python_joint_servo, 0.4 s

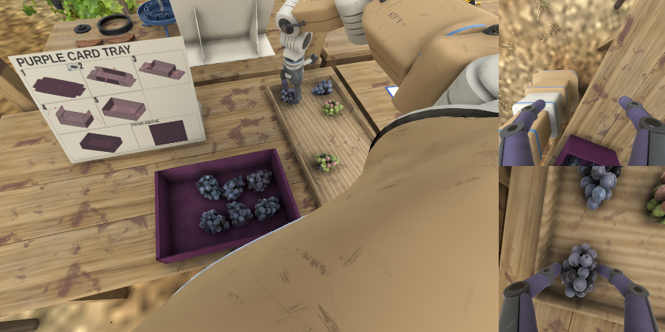R joints 87 43 -125 47 -58 11 -62, 450 -566 31, 5 -19 -98, -96 27 -10, 52, tips 0 -38 146, 0 30 147. L joints 125 51 -122 131 -73 13 -13, 301 321 191, 0 0 -100, 100 2 0, 111, tips 0 64 146, 0 -63 147. Torso joints 551. Base. Head -40 59. Camera 70 -44 584, 38 -33 -86, -65 -76 0
right.servo_j([1.517, 0.749, -2.190, 0.818, -1.006, 0.195, -1.082])
right.gripper.move(0.052)
right.move_thumb(0.000, -0.038, 0.146)
right.move_index(0.000, 0.030, 0.147)
left.servo_j([2.183, 0.894, -2.130, 2.294, -1.277, 0.223, -0.221])
left.gripper.move(0.111)
left.move_thumb(0.000, 0.064, 0.146)
left.move_index(0.000, -0.063, 0.147)
torso.move(0.551)
base.move(0.000, 0.000, 0.000)
head.move(-0.703, 1.038)

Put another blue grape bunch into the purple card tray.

right.servo_j([1.708, 0.830, -2.157, 1.024, -1.174, 0.122, -1.049])
right.gripper.move(0.035)
right.move_thumb(0.000, -0.033, 0.145)
right.move_index(0.000, 0.020, 0.145)
left.servo_j([2.183, 0.895, -2.130, 2.296, -1.278, 0.222, -0.221])
left.move_thumb(0.000, 0.064, 0.147)
